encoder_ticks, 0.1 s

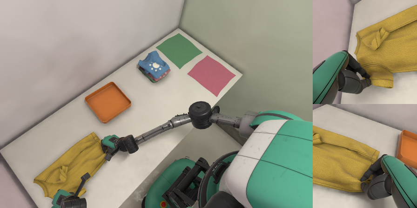R joints 63 -5 -89 62 27 -51 93, 512 211 24, -4 39 -92, 100 -1 -5, 0, tips 11 41 122, 17 54 124, 7 45 62, -10 43 56, -22 42 51. L joints 30 80 -49 104 44 -54 65, 451 443 50, -12 -2 -99, -88 -47 11, 0, tips 15 -38 125, 17 -52 126, 7 -45 63, -10 -43 56, -22 -42 51. Torso joints 277. Base. Camera 243 252 992, 26 -39 -88, -72 -69 10
2763,1991,1034,2748,2351,1466,3106,0,11,41,122,17,54,124,7,45,62,-10,43,56,-22,42,51,2390,2959,1487,3232,2549,1430,2790,0,15,-38,125,17,-52,126,7,-45,63,-10,-43,56,-22,-42,51,277,0,0,2048

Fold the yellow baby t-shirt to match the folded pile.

2768,1994,1042,2745,2369,1470,3092,0,17,50,120,19,44,121,7,45,62,-11,43,56,-21,42,51,2424,2930,1499,3191,2609,1405,2691,0,19,-72,108,23,-19,107,7,-45,63,-10,-44,55,-21,-41,51,277,0,0,2048
